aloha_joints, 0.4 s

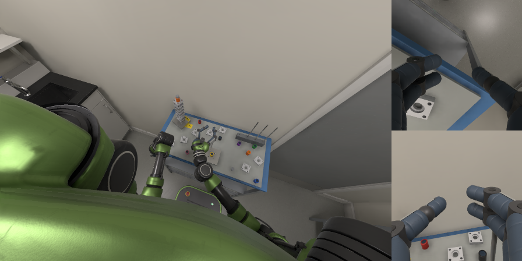R joints -60 -13 110 102 29 -14, 456 74 291, 99 -14 0, -14 -99 0, 24, tips 0 -21 146, 12 20 147, -12 20 147. L joints 14 -21 114 -39 -103 -80, 283 339 59, 0 0 -100, -50 87 0, 35, tips 0 27 145, 12 -25 147, -12 -25 147. Torso joints 772. Base. Camera 92 23 910, 46 17 -87, 34 -94 0
[0.238, -0.368, 1.996, -0.683, -1.795, -1.389, 0.28, 0.000, 0.027, 0.145, 0.012, -0.025, 0.147, -0.012, -0.025, 0.147, -1.055, -0.235, 1.920, 1.785, 0.509, -0.242, 0.19, 0.000, -0.021, 0.146, 0.012, 0.020, 0.147, -0.012, 0.020, 0.147, 0.772, 0.000, 0.000, 0.000]

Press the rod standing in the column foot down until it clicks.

[0.237, -0.367, 1.996, -0.684, -1.796, -1.389, 0.28, 0.000, 0.027, 0.145, 0.012, -0.025, 0.147, -0.012, -0.025, 0.147, -1.083, -0.236, 1.891, 1.721, 0.532, -0.167, 0.19, 0.000, -0.021, 0.146, 0.012, 0.020, 0.147, -0.012, 0.021, 0.146, 0.771, 0.000, 0.000, 0.000]
